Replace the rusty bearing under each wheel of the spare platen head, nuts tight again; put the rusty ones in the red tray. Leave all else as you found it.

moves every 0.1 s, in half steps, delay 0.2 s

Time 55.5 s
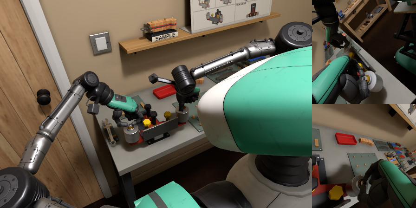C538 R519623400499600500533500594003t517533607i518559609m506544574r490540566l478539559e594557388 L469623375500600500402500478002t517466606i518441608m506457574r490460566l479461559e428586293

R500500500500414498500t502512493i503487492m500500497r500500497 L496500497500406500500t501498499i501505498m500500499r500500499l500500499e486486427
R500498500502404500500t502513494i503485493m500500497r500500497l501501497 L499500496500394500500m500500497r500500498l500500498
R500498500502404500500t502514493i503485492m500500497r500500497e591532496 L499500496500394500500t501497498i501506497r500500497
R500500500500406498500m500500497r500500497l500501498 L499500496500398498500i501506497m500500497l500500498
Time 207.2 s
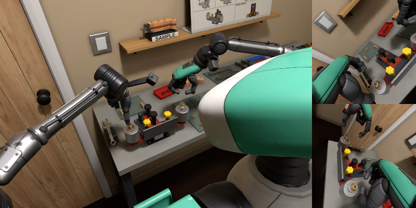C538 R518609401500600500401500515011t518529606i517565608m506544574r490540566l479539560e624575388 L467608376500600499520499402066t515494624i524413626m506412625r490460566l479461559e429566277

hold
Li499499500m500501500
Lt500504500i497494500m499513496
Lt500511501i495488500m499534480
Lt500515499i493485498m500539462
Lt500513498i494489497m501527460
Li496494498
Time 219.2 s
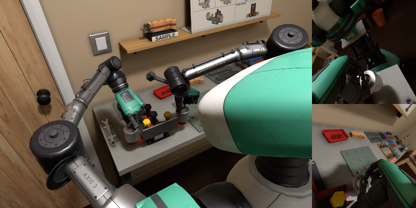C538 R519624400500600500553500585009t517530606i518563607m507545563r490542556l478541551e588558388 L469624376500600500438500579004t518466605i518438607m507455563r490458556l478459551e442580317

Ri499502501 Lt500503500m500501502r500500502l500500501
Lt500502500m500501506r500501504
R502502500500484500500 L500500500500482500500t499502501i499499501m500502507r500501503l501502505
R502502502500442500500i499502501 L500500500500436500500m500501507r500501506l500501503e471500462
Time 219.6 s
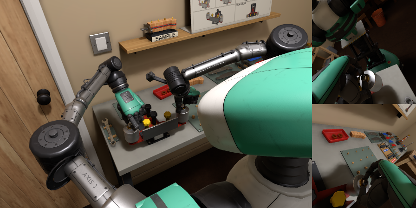C538 R519624400501600500553500585011t517529606i518564608m507545563r490542556l478541551e587558388 L469624376500600500438500579008t518469605i518437607m507456564r490458558l478459552e442580317

R502502502500406500500e584502503 L498500500498398498500m500500505l501502504
R502500500500392498500i500501501 L498498500498382498500r500501505l501501503
R502500500500390498500 L498498500500378498500r500500502e449500398
R502500502500390500500i500499500 L498498500500378498500r500500501l500500502
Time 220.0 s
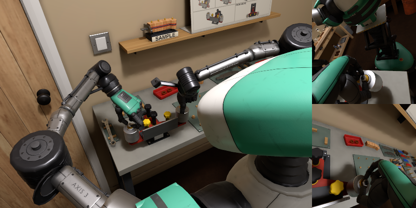C538 R519625400501600500498500600011t517529606i517566609m507545563r490542556l478541551e602559388 L468624376499600499404500527009t517470606i518436608m507457573r490460565l479461557e434581305

R502500502500392500500t500500501i500499499e598540491 L498498500500380498500m500500501e470492395
R502500502500396500500 L498500498500386498500t500501500
R500500502500400502500 L498498498502390498500
R497500504500406502500 L498500498502398500500e498476439
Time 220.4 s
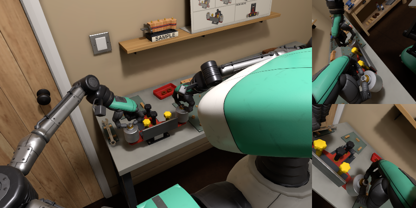C538 R519625400502600500434502575011t517529606i517565608m507545563r490542556l478541551e618565388 L468624376499600499412499452009t517470606i518436608m507457574r490460566l479461559e428579289

R497500504500414502500 L500498498500406500500
R497500504500416502500t499499501i500499500 L500498498500408498500
R498500502500416500500t499499500e483556518 L500500498500406498500
R498500500500416500500t500501500i500498500m500499511r500499509l501498509 L498500500500406500500t500498500i500502500e510468517
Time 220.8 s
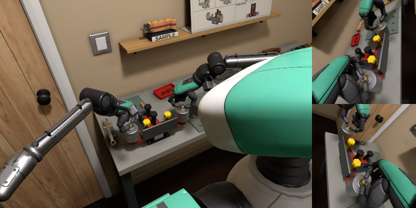C538 R519625400501600500402501518011t517529607i517565608m507545563r490542556l478541551e625573387 L468624375500600499467499406010t517471606i518436608m507457574r490460566l479461559e427575276

R500502500498408500500t501505500i500499500r500499510 L500500500498400500500t500495500i500505500
R498498502500404500500 L500496500500394500500
R498500500500432500500l500500502 L500500498500424500500i500505500e523462554
R500500500500472500500t500499499i501496498 L500498500500468502500t500503500i500505500
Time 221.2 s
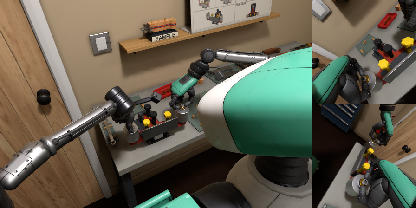C538 R518624400501600500416501446008t518532607i517566609m507544573r490540565l479539559e615583393 L468624375501600500546499411004t517468606i518439608m507457574r490460566l479461559e430567282

R500500498500496500500t501505496i502491495m500500498r500500498l500500498 Li500505500
R500500498500506500500t501511494i503486493m500500497r500500497 L500500498498506500500t500499499i500501499
R504500501500540500500t502514493i503484492m500500497r500500497l501500497 L502500500498540500500t501492497i501506496m500500498r500500498l500499499
R506500501502582500500t502515493m500500497r500500497l501501497 L502500500500582500500t502486494i503511492m500500497r500500497l501500497
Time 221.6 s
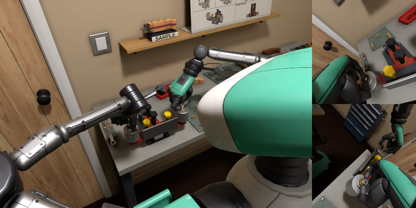C538 R518625400501600500423500436008t518532606i518564608m507544573r490540565l478539559e612584394 L467624375500600500558500418005t517470606i518443609m507457574r490460566l479461559e431564285

R504500501502600500500m500500497r500500497 L500500500502598500500t502486493i503513492m500500497l501500497
R504500501500598502500m500500497r500500497l500500498 L500500500502596500500t502486494i501514492m500500497r500500497l501500497e487534462
R504500501499594504500m500500497r500501497l500500498 L502498502502594500500m500500497r500500497
R504500501502592502500m500500497l500500498e514468486 L500498502502592500500m500500497l500500498
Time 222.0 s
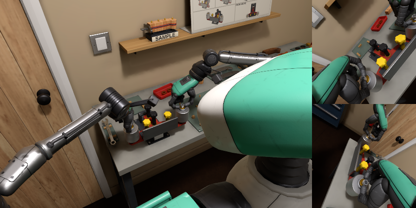C538 R518625400501600500400501496007t516532606i518564608m507544568r490540560l479540555e624580390 L468624375500600499496499400000t517465605i519443607m507457571r491460562l479461556e427572276

R504500501500592500500m500500497r500501497l500501498 L500500502502592498500t502486493m500500497r499500497l500500498e491544523
R502502498500598500500m500500497l500501498 L500500502500598498500
R502502498500606500500m500501498r500501498l500501498 L500500502500604500500m500500497r500499497l500499498
R502502498500610500500e425460514 L502500502500610500500
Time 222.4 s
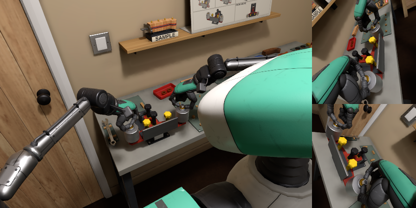C538 R519625400501600499421501561007t516532606i518565608m507544564r490541557l478541552e623574388 L468624376499600500433500425000t518465606i518443608m507457567r490460559l479461553e426580279

R502502498500614500500m500501499r500501499l500501499 L502500500500614498500
R500502498502616500500e392464510 L502500500500616498500m500499498r499499499l500499499
R500502498500616500500i502485492 L502500500498616500500t501487493
R500502498500588498500t502507497i501492497e415482499 L500498500498586502500t501494497i502507496m500500499r500499500
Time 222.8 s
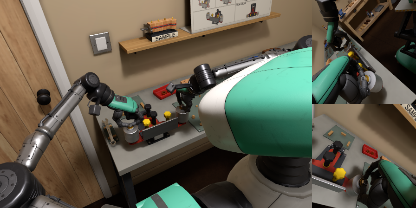C538 R519625400500600499480501598008t516532606i518564608m507545563r490542556l478542551e611568391 L469624376500600501401500488000t518465606i518443608m507457565r490459557l479460552e428582292

R500502500500542498500t501500500i501500500 L500498500498542500500t501500500i500501500m500501501r501501500l500501501
R502502500500512498500t501500500i501502500 Lt500501500i500499500
Rt501499500i500502500 L500500500498502502500t500502500
R500502500 Lt500502500i500499499
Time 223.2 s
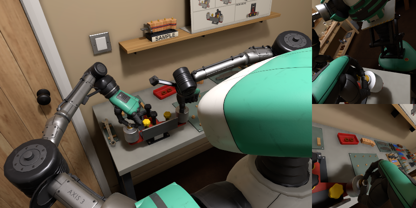C538 R519624400500600501530500595009t516531606i518564608m507545563r490543556l478542551e595564391 L469624376501600501407501537002t518466606i519442609m507457564r491459557l478460552e434583307

Lt500504501i500498499
Lt500505500i499493499m500500504r499500503l501500502
Lt500502500m500500506r500501504l500500502
Li499497500m499500506r500500507l501501505
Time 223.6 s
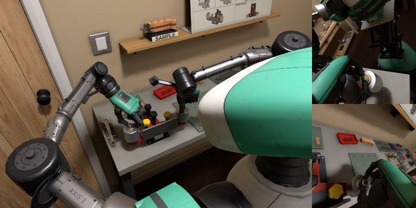C538 R520625400501600500530500595010t516530606i518565608m507545563r490543556l478542551e594564391 L469624376500600500407500537006t518470607i518439608m507457565r491460557l478460552e435583308

R500504500 Lm499500505r500500505l500500503
R498510498 Lm500500504l500500503
R498510498t500496501i500504500 Lr499500502l500500502
Rt500494503
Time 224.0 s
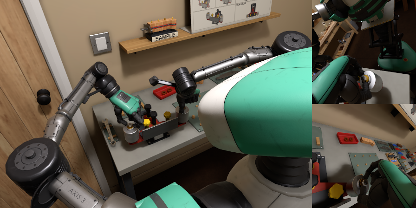C538 R519625400500600500530500595009t516531605i518565608m507545563r490543556l478542551e594565391 L469624376500600500407500537010t518471607i517435608m506457573r490460564l478460557e435583308

R500508500t500493503 Lt499500500l500500501
Lr500500501l500500501
R500504498t500494503
R500498498t501493503i499499499m500499503r500499502l500499502
R500496500t501497502m500498512r500498510l501497509
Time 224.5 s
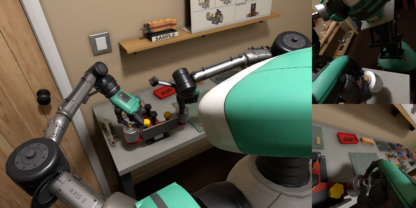C538 R519625400500600500530500595013t516529604i518569608m507545563r490543556l478542551e594565391 L469624376500600500407500537010t517471607i517435608m507457574r490460566l478461559e435583308

Rt501502500i500496498m500499510r500498509l501497507
Rt501509497i501493497m500500503r500500503l501499503
Rt501511496i501490496m500500497r500500497l501501497
Rt501511496l501501497
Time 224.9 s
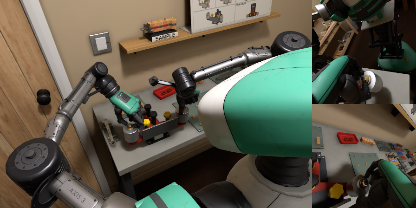C538 R519625400501600500530500595014t517526606i518566607m507543573r490540564l479539558e594565391 L469624376500600500407500537010t517471607i517435608m507457574r490460566l478461559e435583308

Rt501511496i501494498m500500497r500500497l501500498
Ri501493498m500500497r500500497l500500498
Rm500500497l500500498
Rt501500500i499503502m500500506r500500503l500499502
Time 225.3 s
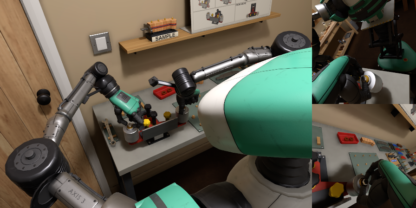C538 R519625399501600500530500595009t517529606i518562605m507543569r490540561l479540555e594564391 L469624376500600500407500537010t517471607i517435608m507457574r490460566l478461559e435583308

Ri499504502m500500506
Rm499501506r500500503
Rr500500502l500500502
Rr500500502
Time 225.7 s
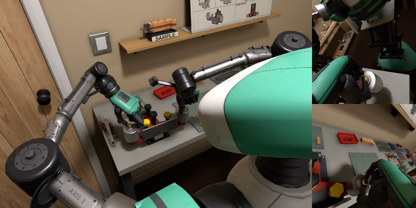C538 R519624399501600500530500595010t518529607i518564607m507543572r491540562l479539556e594564391 L469624376500600500407500537010t517471607i517435608m507457574r490460566l478461559e435583308

R500498502500476500500m500500501l500500502 L500498502500470500500
R502492502500438500500t500501499r499500502l500500502 L497496504500422500500e468496435
R502490502500414500500i500500501 L496496501500390500500
R504492503500406500500i500499500e596522495 L498496498500380498500
